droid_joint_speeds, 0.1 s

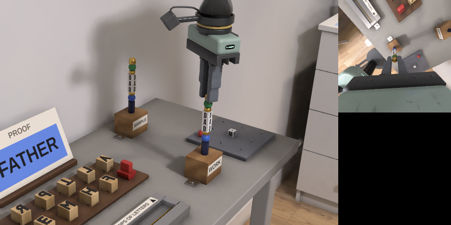R joints -8 15 15 107 -4 59 145, 468 166 177, -1 0 -100, 87 -50 -1, 16. Torso joints 447. Camera 11 1036 572, 48 -77 -41, -84 -55 5

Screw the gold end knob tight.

[0.00, 0.00, 0.00, 0.00, 0.00, 0.00, 0.00, 0.74, 0.000]
